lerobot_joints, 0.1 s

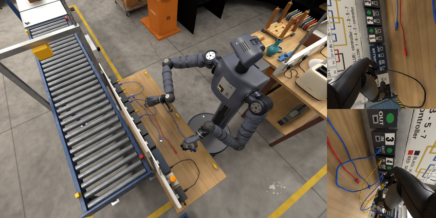R joints 65 44 -80 109 14 -106 39, 558 -312 132, -1 -76 -64, 100 -1 0, 12, tips 17 28 106, 18 66 108, 6 43 74, -10 40 66, -21 39 60. L joints 19 18 -29 126 -11 -87 -25, 536 186 144, 48 59 -65, -78 63 0, 12, tips 17 -28 107, 18 -66 108, 6 -44 74, -10 -41 65, -21 -39 60. Torso joints 767. Base. Camera 807 352 1227, -24 -43 -87, -85 52 -2
{"right_j1.pos": 65.1, "right_j2.pos": 44.0, "right_j3.pos": -80.1, "right_j4.pos": 108.9, "right_j5.pos": 13.5, "right_j6.pos": -105.9, "right_j7.pos": 38.8, "right_grip.pos": 12, "right_thumb_x.pos": 17.2, "right_thumb_y.pos": 27.9, "right_thumb_z.pos": 106.4, "right_index_x.pos": 17.5, "right_index_y.pos": 66.2, "right_index_z.pos": 108.0, "right_middle_x.pos": 6.3, "right_middle_y.pos": 43.2, "right_middle_z.pos": 74.3, "right_ring_x.pos": -9.9, "right_ring_y.pos": 40.3, "right_ring_z.pos": 65.7, "right_little_x.pos": -21.4, "right_little_y.pos": 39.1, "right_little_z.pos": 59.5, "left_j1.pos": 19.2, "left_j2.pos": 18.1, "left_j3.pos": -29.4, "left_j4.pos": 126.4, "left_j5.pos": -10.6, "left_j6.pos": -87.0, "left_j7.pos": -24.9, "left_grip.pos": 13, "left_thumb_x.pos": 17.5, "left_thumb_y.pos": -27.6, "left_thumb_z.pos": 106.7, "left_index_x.pos": 17.9, "left_index_y.pos": -66.4, "left_index_z.pos": 107.8, "left_middle_x.pos": 6.5, "left_middle_y.pos": -43.7, "left_middle_z.pos": 74.4, "left_ring_x.pos": -9.7, "left_ring_y.pos": -40.6, "left_ring_z.pos": 65.5, "left_little_x.pos": -21.1, "left_little_y.pos": -38.9, "left_little_z.pos": 59.5, "t1.pos": 766.5, "forward.pos": 0.0, "left.pos": 0.0, "turn_left.pos": 0.0}

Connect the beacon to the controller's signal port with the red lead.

{"right_j1.pos": 65.0, "right_j2.pos": 44.5, "right_j3.pos": -79.9, "right_j4.pos": 110.4, "right_j5.pos": 13.7, "right_j6.pos": -107.0, "right_j7.pos": 38.9, "right_grip.pos": 12, "right_thumb_x.pos": 17.1, "right_thumb_y.pos": 28.1, "right_thumb_z.pos": 106.3, "right_index_x.pos": 16.8, "right_index_y.pos": 66.0, "right_index_z.pos": 108.0, "right_middle_x.pos": 6.3, "right_middle_y.pos": 43.4, "right_middle_z.pos": 73.9, "right_ring_x.pos": -9.9, "right_ring_y.pos": 40.3, "right_ring_z.pos": 65.8, "right_little_x.pos": -21.1, "right_little_y.pos": 39.5, "right_little_z.pos": 59.4, "left_j1.pos": 23.7, "left_j2.pos": 11.6, "left_j3.pos": -36.5, "left_j4.pos": 117.0, "left_j5.pos": -22.1, "left_j6.pos": -90.4, "left_j7.pos": -16.4, "left_grip.pos": 13, "left_thumb_x.pos": 17.5, "left_thumb_y.pos": -27.4, "left_thumb_z.pos": 106.7, "left_index_x.pos": 17.9, "left_index_y.pos": -66.4, "left_index_z.pos": 107.7, "left_middle_x.pos": 5.7, "left_middle_y.pos": -43.7, "left_middle_z.pos": 74.2, "left_ring_x.pos": -9.8, "left_ring_y.pos": -40.6, "left_ring_z.pos": 65.6, "left_little_x.pos": -21.5, "left_little_y.pos": -39.7, "left_little_z.pos": 58.7, "t1.pos": 766.0, "forward.pos": 0.1, "left.pos": 0.0, "turn_left.pos": 0.0}
